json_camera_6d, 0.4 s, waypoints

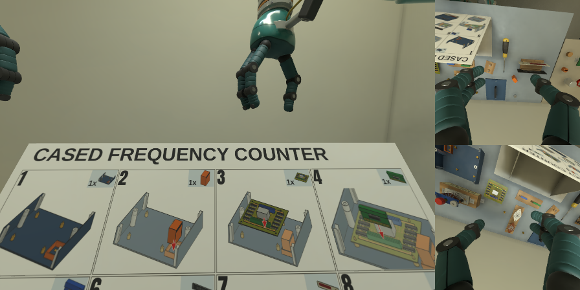R 102 -83 279, 0 99 11, -91 4 -42, 79, tips 0 -49 146, 12 47 147, -12 47 147. L -300 -67 154, 0 99 11, -100 0 -4, 79, tips 0 49 145, 12 -47 147, -12 -47 147. Base. Camera 281, 0 -99 -11
{"right": {"position": [0.102, -0.083, 0.279], "rotation": [0.423, 0.098, -0.901, -0.906, 0.043, -0.421], "gripper": 0.079, "thumb": [0.000, -0.049, 0.146], "index": [0.012, 0.047, 0.147], "middle": [-0.012, 0.047, 0.147]}, "left": {"position": [-0.300, -0.067, 0.154], "rotation": [0.040, 0.109, -0.993, -0.999, 0.000, -0.040], "gripper": 0.079, "thumb": [0.000, 0.049, 0.145], "index": [0.012, -0.047, 0.147], "middle": [-0.012, -0.047, 0.147]}, "base": [0.000, 0.000, 0.000]}

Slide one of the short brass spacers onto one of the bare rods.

{"right": {"position": [0.103, -0.082, 0.279], "rotation": [0.423, 0.098, -0.901, -0.906, 0.033, -0.422], "gripper": 0.080, "thumb": [0.000, -0.049, 0.146], "index": [0.012, 0.048, 0.147], "middle": [-0.012, 0.048, 0.147]}, "left": {"position": [-0.300, -0.068, 0.154], "rotation": [0.025, 0.108, -0.994, -1.000, -0.004, -0.026], "gripper": 0.080, "thumb": [0.000, 0.049, 0.146], "index": [0.012, -0.048, 0.147], "middle": [-0.012, -0.048, 0.147]}, "base": [0.002, -0.005, 0.040]}
